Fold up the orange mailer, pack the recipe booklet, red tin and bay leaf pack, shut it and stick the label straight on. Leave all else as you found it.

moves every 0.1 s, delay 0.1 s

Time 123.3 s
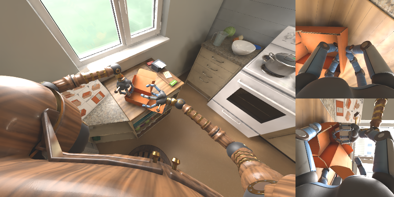C557 R495670370409510540522430568151t500399677i572500679m500569679r395505677e620650258 L452693390526596489409520463014t500516672i518498673m502483673r486504672e362605325

L497498500495500487500t500498499i495508496m494506496r506493497
L498498499497500492500t500497498i492508494m494509494r508492496
L500498499499500498500t500495497i488509492m493512492r510492494
L502499498502500506500t500493496i484509490m492516490r513491493
L504500497505501513500r512490493
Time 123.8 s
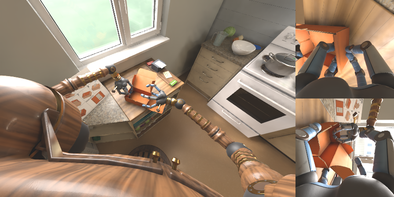C557 R495670370409510540522430568151t500399677i572500679m500569679r395505677e620650257 L452693390533593486411525462014t500515672i519498674m503482673r486504671e361608322

L505499497507501516500i485510490m492515490e507479522
L504499497507500517500t500494496
L503499497507500517500i487510491m493513491r513489492
L503500497507500516500i488510492m493512492
L503500498505500512500i489510493m493511493
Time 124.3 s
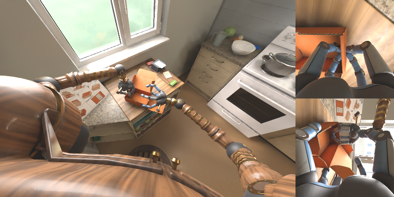C557 R495671370409510539522430568151t500399677i572500679m500569679r395505677e619650257 L452694389502600499407502464012t500516672i516500671m501485671r487503672e366598334

L502500498503500507500r512489492
L501500498502500504500t500497498i496510497m493503498r505489497
Lt500498499i498511498m493502499r503488498
hold
Lr504488497
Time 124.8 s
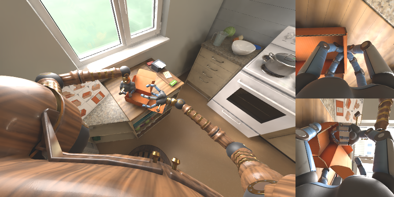C557 R495671370409510540522430568151t500399677i572500679m500569679r395505677e619650257 L453694389495600502407496464013t500517673i517500671m501484672r486503672e369597337

Lt500494496i493511496m493507496r509489494
L502500498502500505500t500492495i490511494m493509494r512489492
L502502498504500509500t500491494i489511493m493511493r513489491
L502504498505501511500
L502505498504501511500m492510494e520496519
L501507498504500510500i489512494r514488491e519497517
